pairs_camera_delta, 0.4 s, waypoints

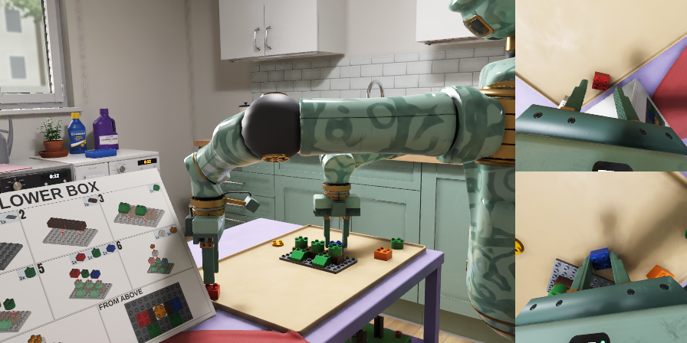R 198 179 1213, 1 99 15, 100 -1 -1, 33. L -92 199 950, 2 99 15, -5 15 -99, 48. Base. Camera 401, -3 -99 -16

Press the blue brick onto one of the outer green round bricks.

R: position x=+0 y=-5 z=-1 rotation rx=+0.0 ry=-1.2 rz=-0.2 grip=-12 | L: position x=+0 y=+0 z=+0 | base forward=+0 left=+0 turn_left=+0.0
